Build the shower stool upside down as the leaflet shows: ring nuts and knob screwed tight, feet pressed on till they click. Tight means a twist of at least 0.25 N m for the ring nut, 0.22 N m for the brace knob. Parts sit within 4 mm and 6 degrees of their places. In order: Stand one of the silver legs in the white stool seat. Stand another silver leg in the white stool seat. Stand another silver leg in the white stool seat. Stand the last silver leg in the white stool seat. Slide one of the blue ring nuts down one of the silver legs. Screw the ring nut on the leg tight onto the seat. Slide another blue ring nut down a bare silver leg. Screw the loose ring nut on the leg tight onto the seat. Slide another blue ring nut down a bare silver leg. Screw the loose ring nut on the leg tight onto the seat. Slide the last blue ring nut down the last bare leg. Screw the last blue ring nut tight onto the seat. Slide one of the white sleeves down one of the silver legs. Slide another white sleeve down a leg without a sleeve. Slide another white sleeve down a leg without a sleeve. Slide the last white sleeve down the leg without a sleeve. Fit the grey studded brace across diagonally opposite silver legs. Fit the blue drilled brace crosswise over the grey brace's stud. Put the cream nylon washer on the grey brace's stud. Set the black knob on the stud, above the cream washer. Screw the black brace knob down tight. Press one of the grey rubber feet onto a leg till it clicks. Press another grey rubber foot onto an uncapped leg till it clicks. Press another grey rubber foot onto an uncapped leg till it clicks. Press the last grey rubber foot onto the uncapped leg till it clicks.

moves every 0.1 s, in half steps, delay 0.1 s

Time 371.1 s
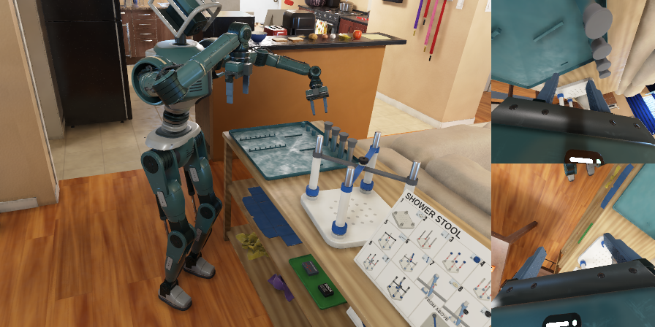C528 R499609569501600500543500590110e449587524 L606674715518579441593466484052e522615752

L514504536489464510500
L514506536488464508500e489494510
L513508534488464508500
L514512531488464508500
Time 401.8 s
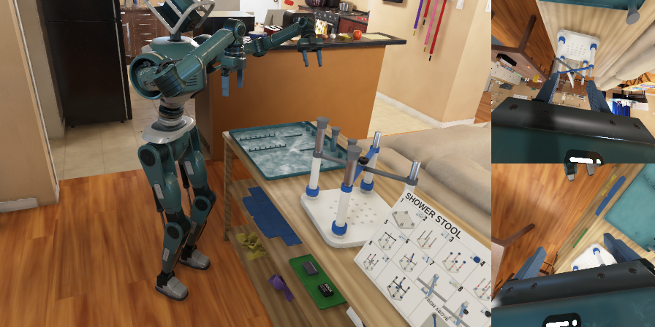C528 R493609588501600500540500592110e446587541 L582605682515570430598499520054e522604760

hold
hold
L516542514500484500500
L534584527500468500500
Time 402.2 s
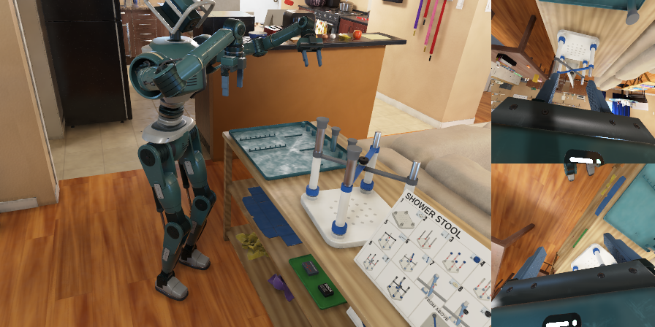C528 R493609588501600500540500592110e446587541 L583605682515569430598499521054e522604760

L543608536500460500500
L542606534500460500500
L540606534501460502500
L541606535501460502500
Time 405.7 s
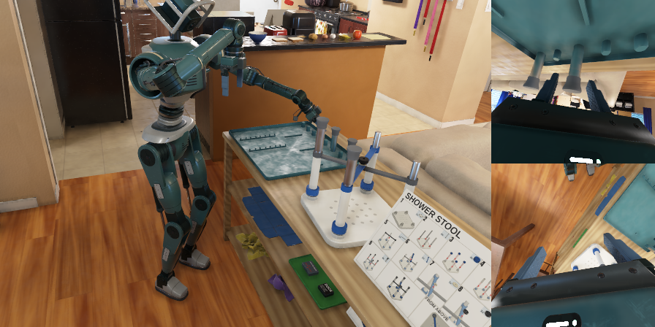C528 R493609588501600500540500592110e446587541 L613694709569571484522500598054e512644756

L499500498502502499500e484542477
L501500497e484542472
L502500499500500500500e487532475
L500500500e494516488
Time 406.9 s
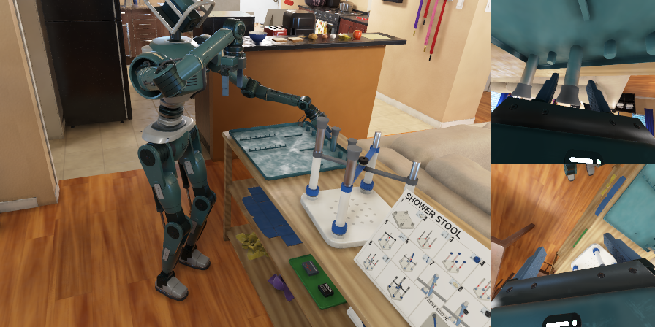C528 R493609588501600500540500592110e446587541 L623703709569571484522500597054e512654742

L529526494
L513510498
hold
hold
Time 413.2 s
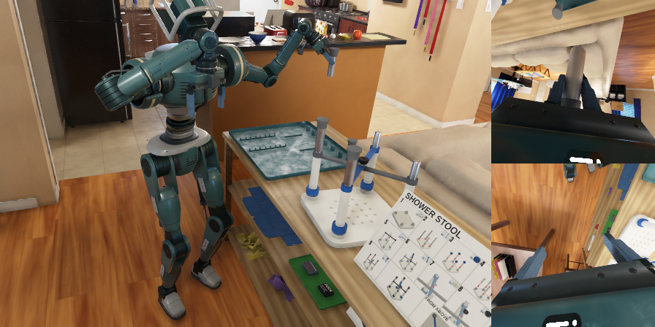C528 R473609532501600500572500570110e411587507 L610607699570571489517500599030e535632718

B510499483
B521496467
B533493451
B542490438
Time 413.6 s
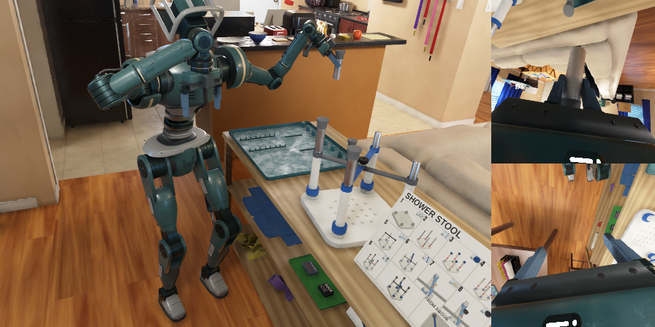C528 R470609527501600499576500565110e405587503 L618607685569570483523501597030e546633704

L502500495502500499500 B546489431
B547488428
B545489431
B541490439
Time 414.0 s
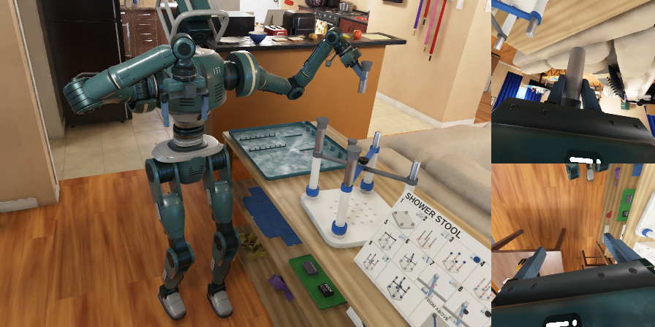C528 R460609508500600499586500551110e393587497 L633608638565571472540500592030e564633674

B533493450
B523495466
B511498482
hold
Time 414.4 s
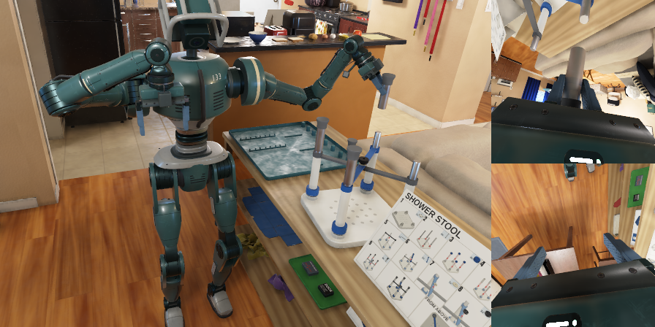C528 R448609492500600500593500537110e380587492 L639607593560571463553499585030e576632640

hold
hold
hold
hold
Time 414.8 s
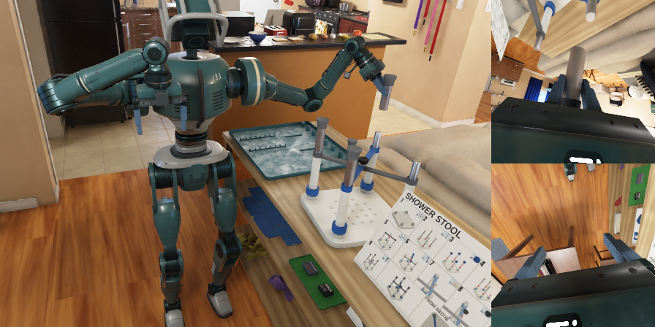C528 R447609493500600499593500537110e380587493 L639607594560570462554500584030e576633640

hold
hold
L495540494
L488582490
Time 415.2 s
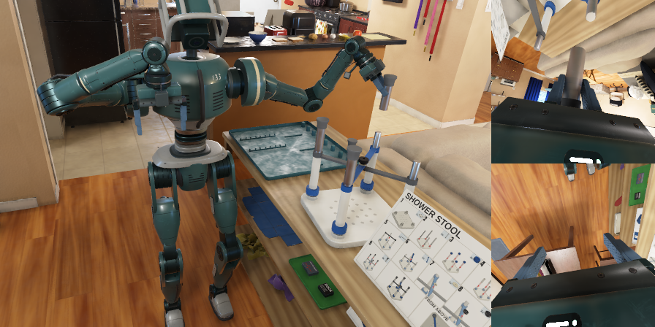C528 R447609493500600499593500537110e380587493 L639607594560570462554500584030e576633640

L486604489
L487598488
L491560491
L495522496
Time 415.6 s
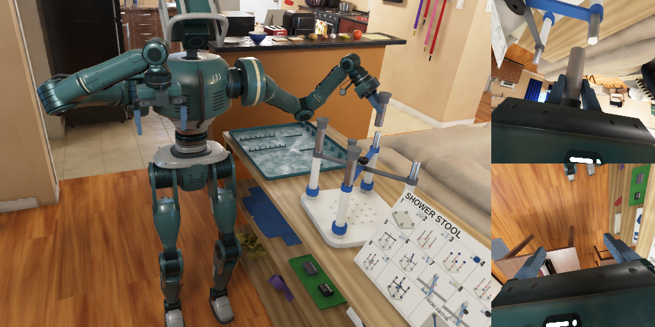C528 R447609493500600499593500537110e380587493 L636626591560570462554500584030e568646642

hold
hold
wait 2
L499498503
hold
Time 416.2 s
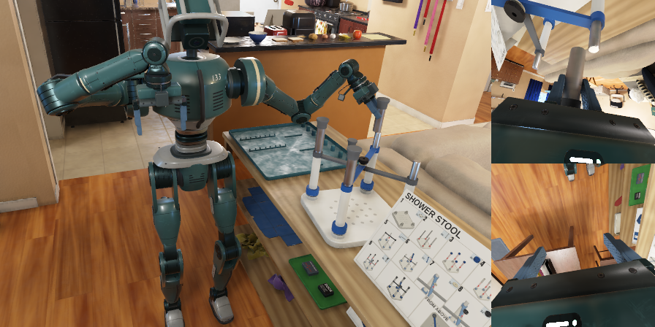C528 R447609493500600499593500537110e380587493 L636628591560570462554500584030e566648642

hold
hold
L509502513
L517506525
L521508532498500501500
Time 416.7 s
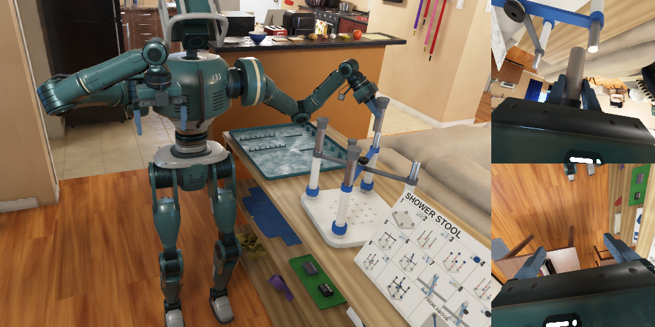C528 R447609493500600499593500537110e380587493 L637629593560570462554500584030e566648643

L518508531
L512510519
L505514506
L500518500
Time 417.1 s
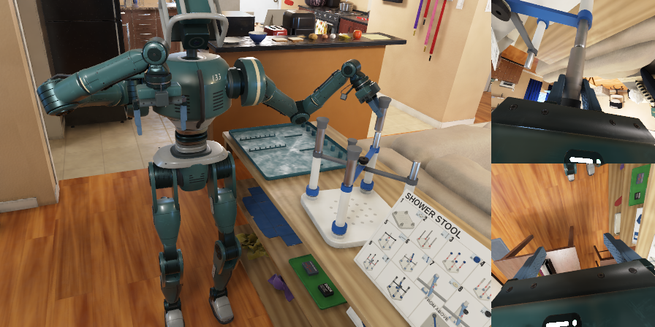C528 R447609493500600499593500537110e380587493 L640630598560570462554500584030e565649643

L500520500
L500516500
hold
hold
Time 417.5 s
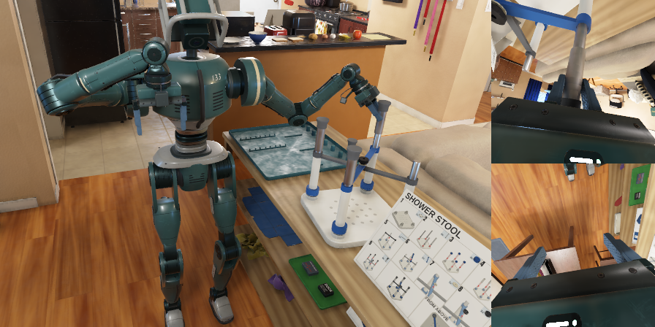C528 R447609493500600499593500537110e380587493 L640634598560570462554500584030e563651643

hold
L498540501e478518509
L498578501e455536509
L498578501
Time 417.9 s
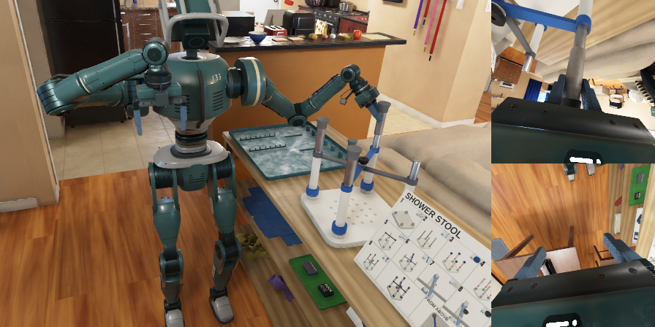C528 R447609493500600499593500537110e380587493 L640640598560570462554500584030e558655644

L497550499
L497524499
hold
hold
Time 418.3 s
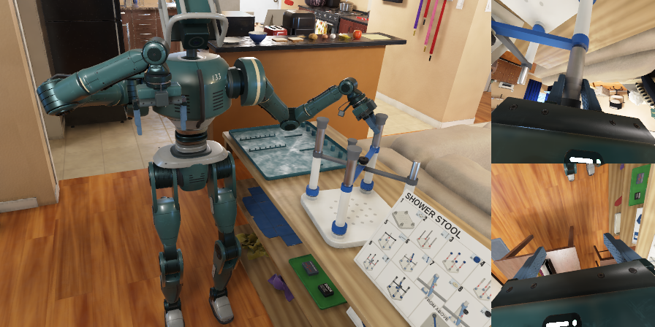C528 R447609493500600499593500537110e380587493 L640647598561570462554500584030e555657644

L498512501500500500500
L500512500
L500504500
L500496500
L500494500
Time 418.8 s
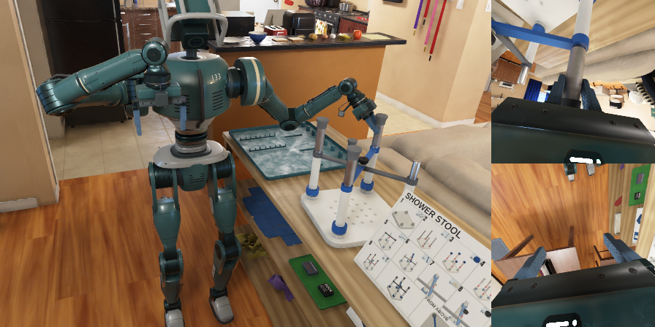C528 R447609493500600499593500537110e380587493 L640647598561570461554500584030e555657644

hold
hold
L500498500
L500500500498500501523
hold
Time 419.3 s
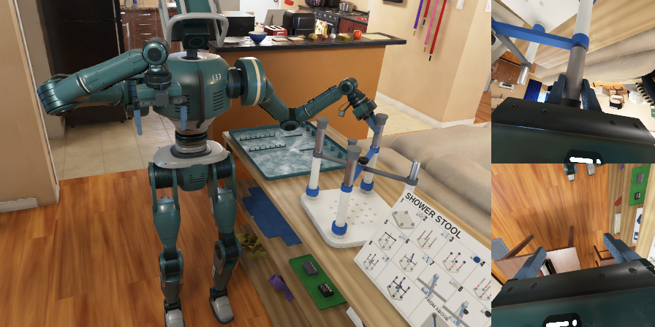C528 R447609493500600499593500537110e380587493 L641647598561570461554500584031e555657644

hold
hold
L495496503
L472468519
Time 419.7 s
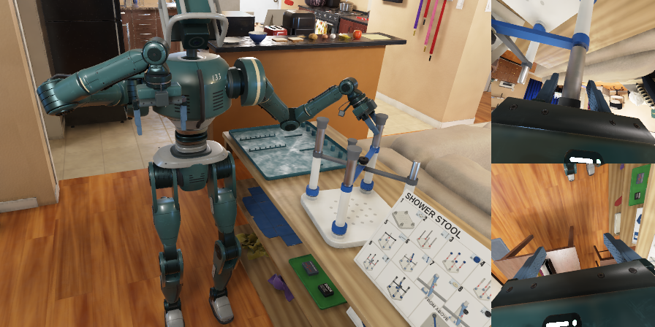C528 R447609493500600499593500537110e380587493 L641647598560570461554501584053e555657644

L450446539
L451464566
L465504585
L484540596
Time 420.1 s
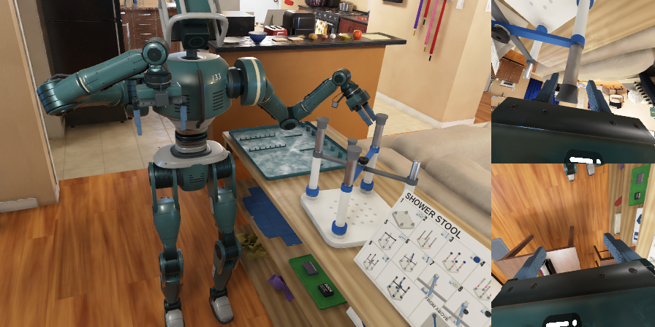C528 R447609493500600499593500537110e380587493 L633640605561569461554501584053e553657646

L494558598
L497564596
L496564597503502501500
L497564596
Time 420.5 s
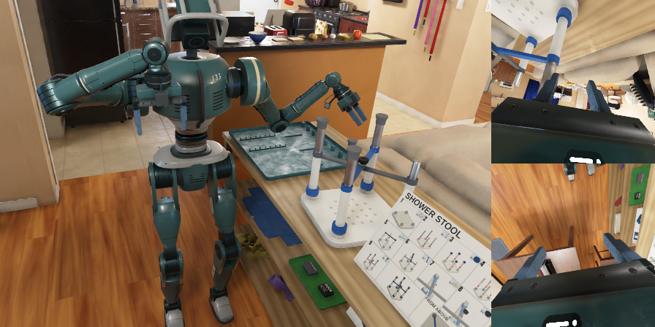C528 R447609493500600499593500537110e380587493 L630650625560570461554501584053e542662649

L497564596500500500500
L497566596
L497568596
L497570591
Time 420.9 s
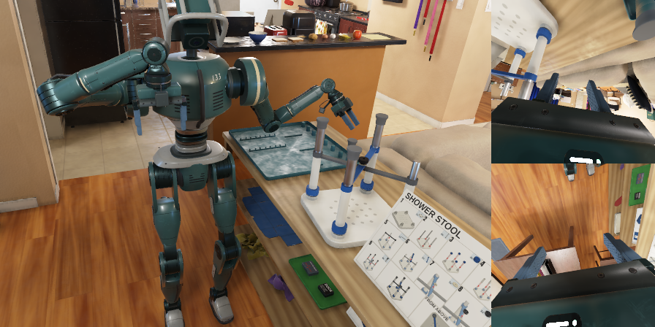C528 R447609493500600499593500537110e380587493 L630664645560570461554501584053e534663652

L498572589
L497576587
L497580582501500502500
L497582582
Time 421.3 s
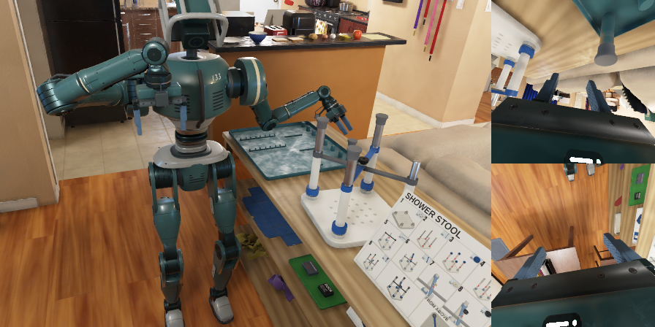C528 R447609493500600499593500537110e380587493 L629679663560570461555501584053e531662655

L498576575
L500548547
L499518516
hold
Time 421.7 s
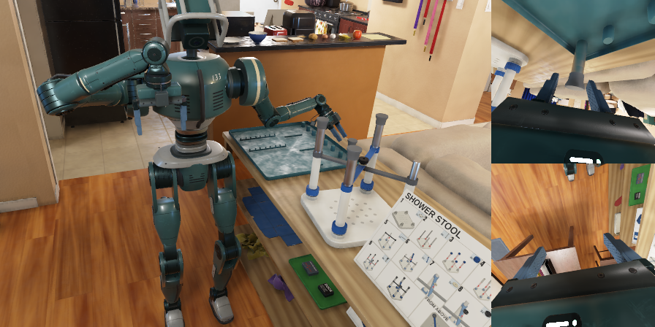C528 R447609493500600499593500537110e380587493 L628694678559570460555501584053e534659657

hold
hold
hold
Le508508489
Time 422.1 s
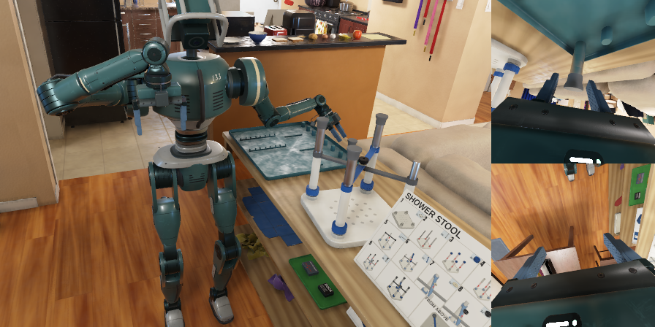C528 R447609493500600499593500537110e380587493 L628694678559571461555501584053e534659657

L503498501e519514477
L503498501502500499500e528516468
Le529514465
Le524510472
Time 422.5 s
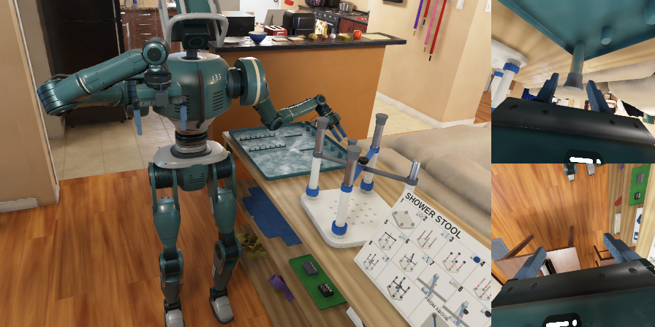C528 R447609493500600499593500537110e380587493 L628694678559571461555500584053e537661653

hold
hold
hold
L513524503
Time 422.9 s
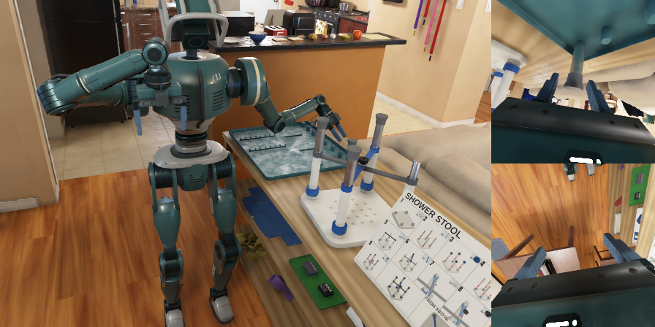C528 R447609493500600499593500537110e380587493 L628694678559571461555500584053e540663649

L527550500
L545568486
L552568474
L541548475
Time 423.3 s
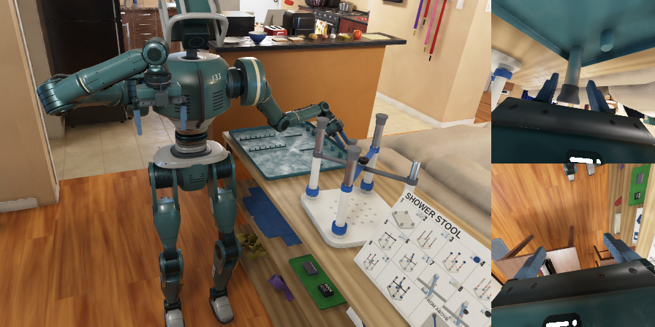C528 R447609493500600499593500537110e380587493 L635705676559571461555500584053e545661649

L523528484
L511512495
hold
hold
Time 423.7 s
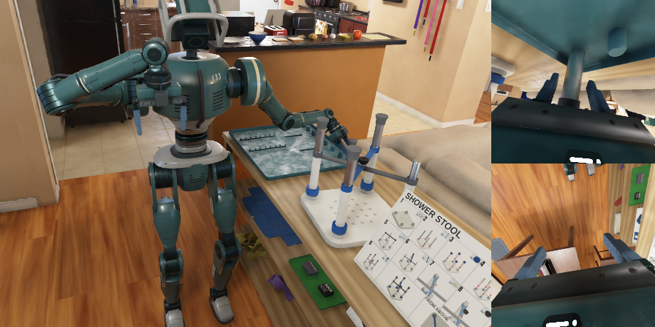C528 R447609493500600499593500537110e380587493 L640710673559571461555500584053e550659647

L500500500500500500460
L500500500500500500460
L500500500500500500460
L500500500500500500460
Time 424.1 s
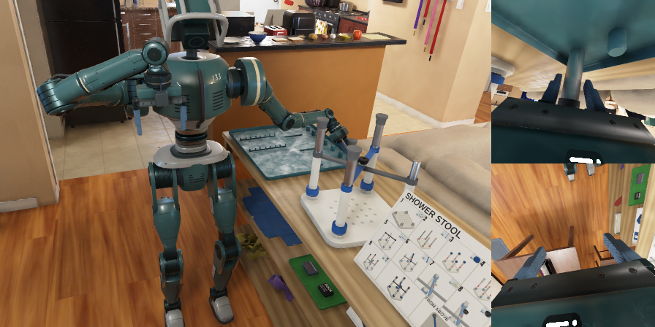C528 R447609493500600499593500537110e380587493 L640710673559571461555500584037e550659647

L500500500500500500467
hold
L500492500
L500454500
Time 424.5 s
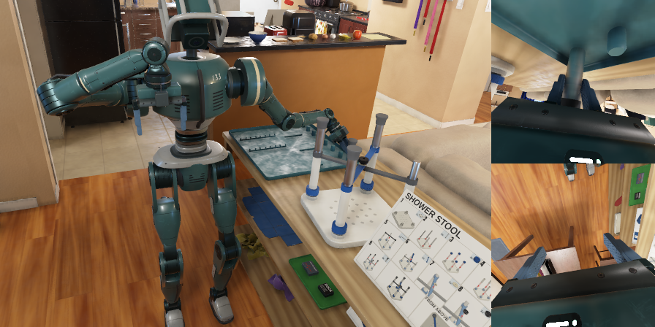C528 R447609493500600499593500537110e380587493 L640710673559571461555500584030e550659647

L500412496
L497392481500502500500e487512497
L492398462500506500500e491512491
L487412435500514500500e492518484
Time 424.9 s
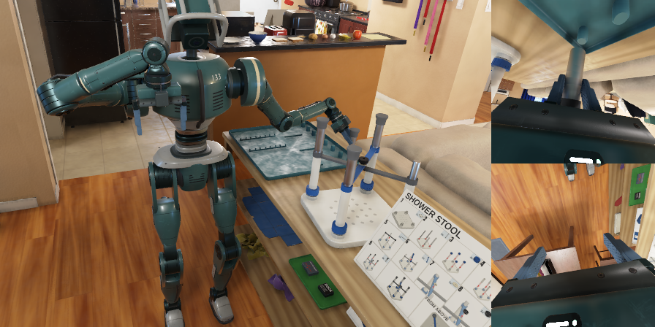C528 R447609493500600499593500537110e380587493 L639690670559571461556500583030e547661647

L482430413500518500500
L480438400498520501500
L482440399498520501500
L482440399497520499500
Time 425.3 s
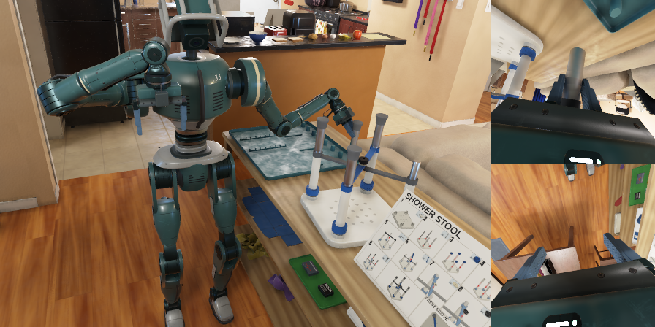C528 R447609493500600499593500537110e380587493 L635676651553571454566499575030e546665642

L480440400497520499500
L479440401498520501500e498498501
L480440400498520501500e495488525
L479442401498520501500e498480535
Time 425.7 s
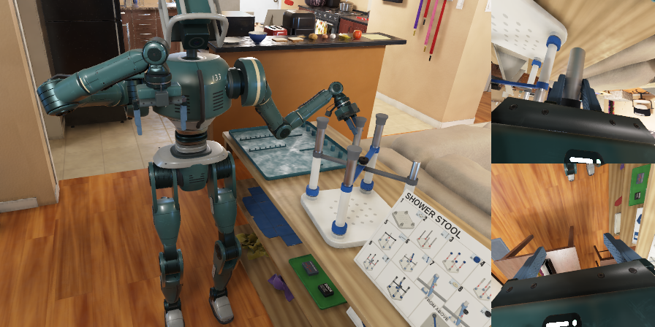C528 R447609493500600499593500537110e380587493 L631664631547571448575500566030e545665642

L479442398498520501500e509478527
L480440400498520501500e526484498
L480438400499520498500e541488479
L481438402499520498500
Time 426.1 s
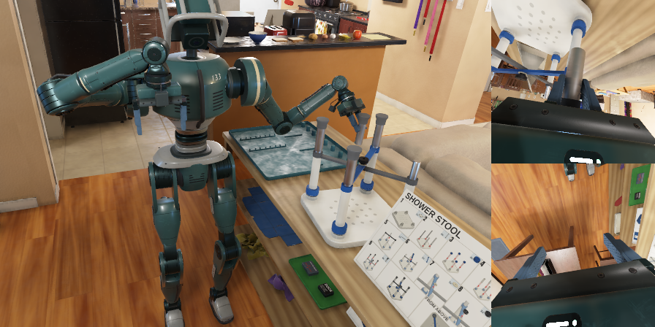C528 R447609493500600499593500537110e380587493 L628653613540571442582500557030e547662645

L479440403500520500500
L482442404498520501500
L487444399498520501500
L495450399498520501500
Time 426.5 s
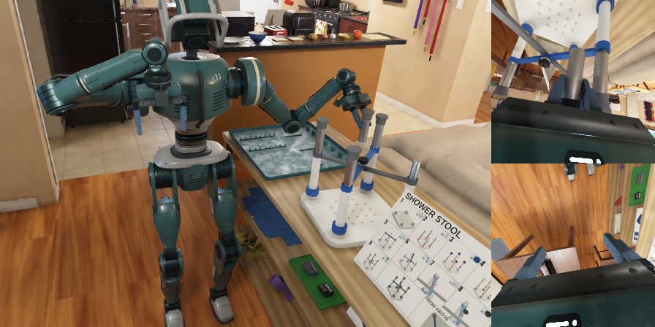C528 R447609493500600499593500537110e380587493 L624641592531571437590500544030e557658641

L506454398500520500500
L517462397500520500500
L529470395499520498500
L542480398497520499500
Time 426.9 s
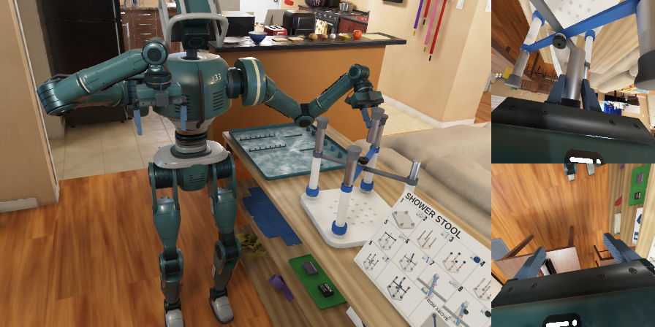C528 R447609493500600499593500537110e380587493 L627631568520571433596500529030e572646634

L553488401497520499500
L557494410498518501500
L556498417497516499500
L549500432497512499500
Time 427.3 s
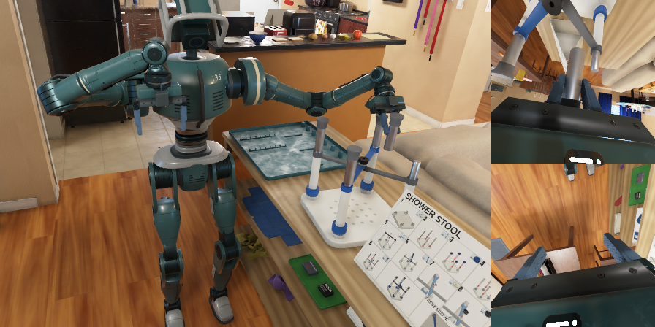C528 R447609493500600499593500537110e380587493 L637629548510571431599501515030e583629628

L539500453499508498500
L534498465499506498500e517458471
L533500467497506499500e515482454
L531500464497506499500e512502435
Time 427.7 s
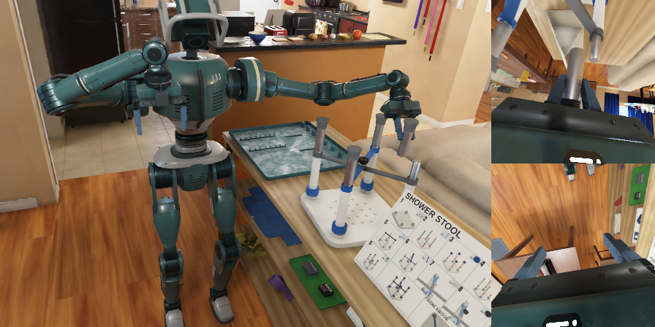C528 R447609493500600499593500537110e380587493 L643629540507571430599500511030e586620624

L521500471499506498500
L508498485
hold
hold
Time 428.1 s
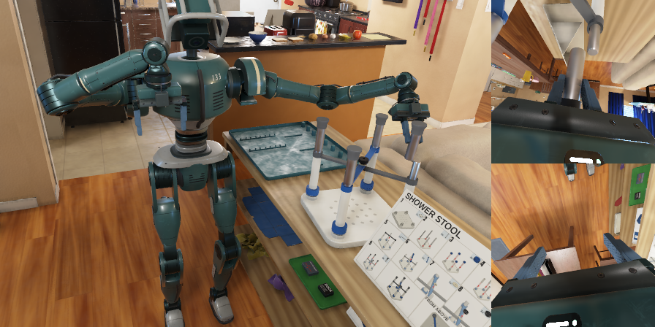C528 R447609493500600499593500537110e380587493 L647630536505571430600500507030e588620614

L532500501
L556504500
L544508498
L517514498
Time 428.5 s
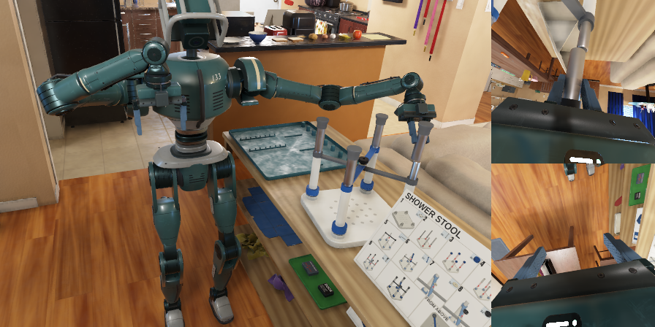C528 R447609493500600499593500537110e380587493 L654631536504571429600501507030e589618606

L503518501
L498522501
L500516500
hold
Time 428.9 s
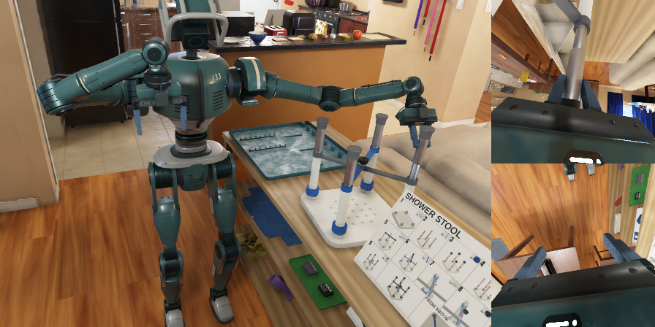C528 R447609493500600499593500537110e380587493 L655634536505571430600500507030e588620607

hold
hold
L499542498
L499580498
L500580500
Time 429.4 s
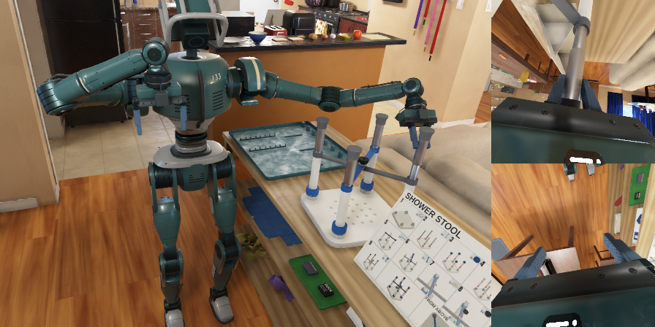C528 R447609493500600499593500537110e380587493 L654640536505571430600500507030e588623608

L500548500
L500520500
L499512498
hold
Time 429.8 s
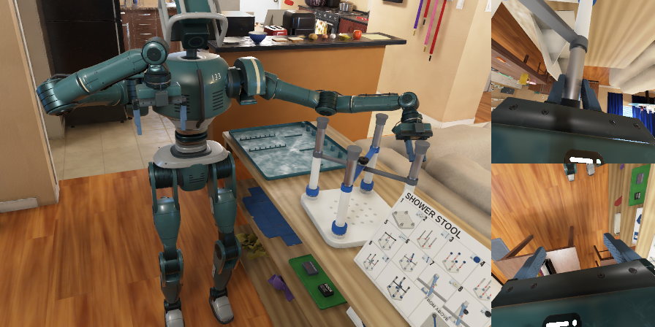C528 R447609493500600499593500537110e380587493 L655647536506570429600499507030e587625610

hold
L500512500500500500500
L500510500
L500502500
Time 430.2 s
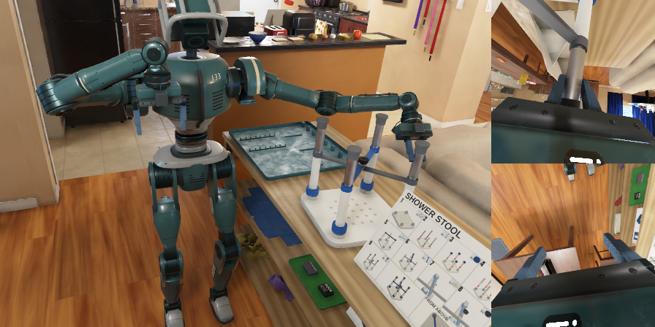C528 R447609493500600499593500537110e380587493 L654647536506570428600499507030e587625610

L500494500
hold
L498492501
hold
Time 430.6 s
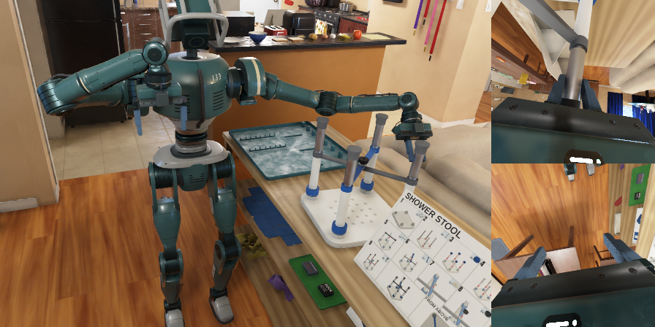C528 R447609493500600499593500537110e380587493 L655647536506570429600499507030e587625610

hold
L500496500
L500498500500500500523
hold
hold
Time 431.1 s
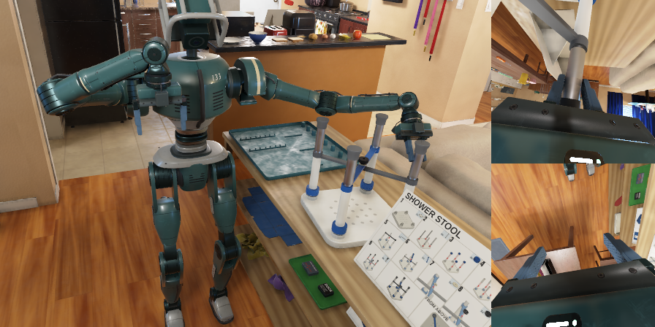C528 R447609493500600499593500537110e380587493 L655646536506570428600499507041e587625610

hold
hold
hold
L498496505
L497466533
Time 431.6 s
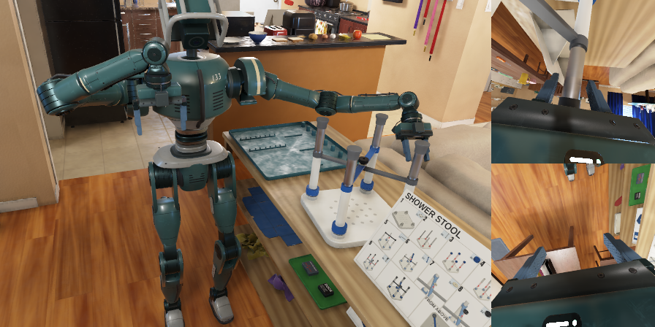C528 R447609493500600499593500537110e380587493 L655647536506570429600499507053e587625610

L496432563
L499412577
L503412577
L511412573
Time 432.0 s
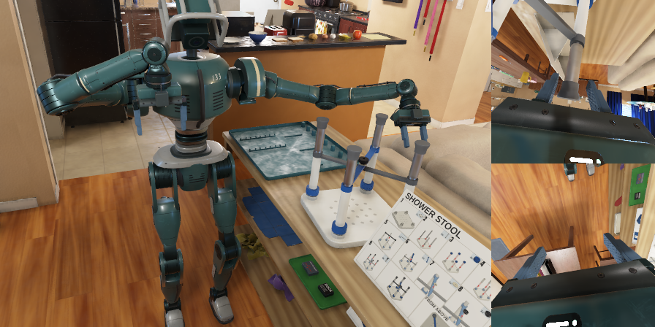C528 R447609493500600499593500537110e380587493 L654636546506570429600499508053e587620618

L514416567
L512424559
L510436551
L509446545
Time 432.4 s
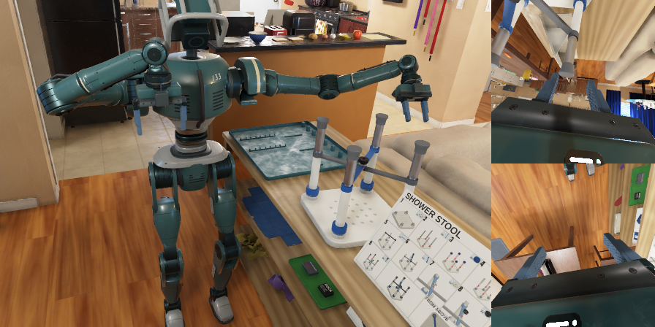C528 R447609493500600499593500537110e380587493 L656618561506570429600499507053e588611621

L506466526
L503486510
hold
hold
